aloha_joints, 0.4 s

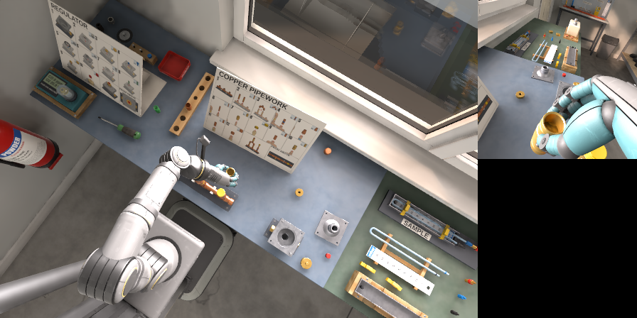R joints 3 0 18 128 127 -62 -23, 424 -45 264, 46 -10 -88, -21 -98 0, 22, tips 13 22 104, 18 56 105, 4 57 105. Torso joints 573. Base. Camera 316 -131 1176, 17 9 -98, 55 -84 2
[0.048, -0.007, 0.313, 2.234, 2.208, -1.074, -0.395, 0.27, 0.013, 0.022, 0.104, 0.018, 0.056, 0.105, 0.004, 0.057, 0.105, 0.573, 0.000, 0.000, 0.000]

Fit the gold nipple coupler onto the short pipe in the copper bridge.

[-0.128, -0.231, 0.469, 2.316, 2.444, -1.243, -0.463, 0.08, 0.013, 0.028, 0.103, 0.018, 0.053, 0.104, 0.004, 0.054, 0.104, 0.573, 0.000, 0.000, 0.000]
